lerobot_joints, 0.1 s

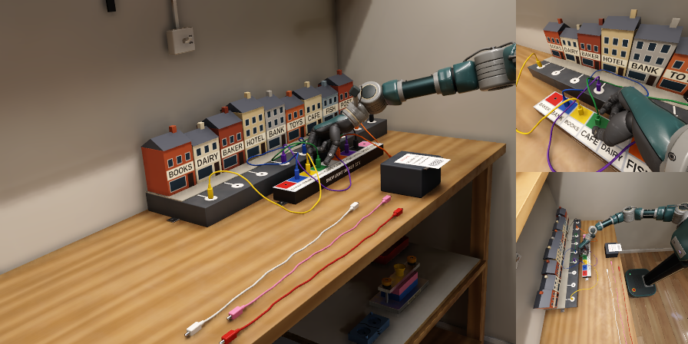R joints 66 33 -77 53 115 -37 -6, 714 -104 57, -9 59 -80, 97 22 5, 15, tips 15 26 124, 15 69 125, 7 44 70, -10 40 61, -22 39 56. Torso joints 693. Base. Camera -161 1148 550, 62 -71 -32, -77 -64 -8
{"j1.pos": 65.7, "j2.pos": 33.4, "j3.pos": -76.6, "j4.pos": 53.5, "j5.pos": 114.7, "j6.pos": -37.0, "j7.pos": -5.9, "grip.pos": 16, "thumb_x.pos": 15.2, "thumb_y.pos": 25.8, "thumb_z.pos": 124.3, "index_x.pos": 14.9, "index_y.pos": 68.5, "index_z.pos": 125.5, "middle_x.pos": 6.7, "middle_y.pos": 43.9, "middle_z.pos": 69.7, "ring_x.pos": -10.0, "ring_y.pos": 40.2, "ring_z.pos": 61.1, "little_x.pos": -21.9, "little_y.pos": 39.5, "little_z.pos": 55.6, "t1.pos": 692.9, "forward.pos": 0.0, "left.pos": 0.0, "turn_left.pos": 0.0}

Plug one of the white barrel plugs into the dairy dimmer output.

{"j1.pos": 67.2, "j2.pos": 34.9, "j3.pos": -76.7, "j4.pos": 54.9, "j5.pos": 114.0, "j6.pos": -38.3, "j7.pos": -4.4, "grip.pos": 15, "thumb_x.pos": 14.8, "thumb_y.pos": 26.8, "thumb_z.pos": 124.3, "index_x.pos": 14.8, "index_y.pos": 68.2, "index_z.pos": 125.5, "middle_x.pos": 6.6, "middle_y.pos": 43.4, "middle_z.pos": 72.0, "ring_x.pos": -10.0, "ring_y.pos": 40.2, "ring_z.pos": 64.7, "little_x.pos": -21.3, "little_y.pos": 39.4, "little_z.pos": 58.6, "t1.pos": 693.0, "forward.pos": 0.0, "left.pos": 0.0, "turn_left.pos": 0.0}
